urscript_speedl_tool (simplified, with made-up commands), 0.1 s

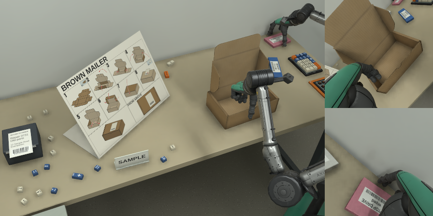R 561 1069 1569, -2 100 0, -46 -1 89, 95, tips 15 -8 124, 24 102 126, 6 102 125, -9 40 66, -21 40 59. L 291 935 948, 2 99 -10, 15 -11 -98, 71, tips 15 -4 125, 24 -89 125, 7 -90 125, -10 -40 66, -22 -39 60. Base. Camera 1089, 0 70 71, 100 0 0

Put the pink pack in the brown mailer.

right: speedl(in_tool([0.000, 0.001, 0.023, 0.00, 0.00, 0.00]), a=5)
right: rq_move(3)
right: set_thumb([0.000, 0.000, 0.000])
right: set_index([0.000, 0.000, 0.000])
right: set_middle([0.000, 0.000, 0.000])
right: set_ring([0.000, 0.000, 0.000])
right: set_little([0.000, 0.000, 0.000])
left: speedl(in_tool([0.000, 0.000, 0.000, 0.00, 0.00, 0.00]), a=5)
left: rq_move(67)
left: set_thumb([0.000, 0.000, 0.000])
left: set_index([0.000, 0.000, 0.000])
left: set_middle([0.000, 0.000, 0.000])
left: set_ring([0.000, 0.000, 0.000])
left: set_little([0.000, 0.000, 0.000])
set_base([0.000, 0.000, 0.00])
